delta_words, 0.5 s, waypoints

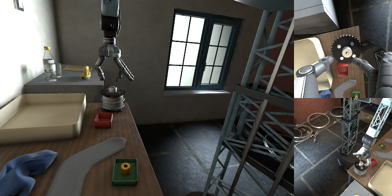R -190 207 829, 0 100 -1, 100 0 2, 58, tips 0 -42 176, 30 119 162, 0 39 178, -30 119 162. Base. Camera 400, 3 35 94, 100 -8 0

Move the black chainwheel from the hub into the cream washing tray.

R right 17 down 55 away 4 close 16t500505500i500506495m500494500r500506495 B501500500
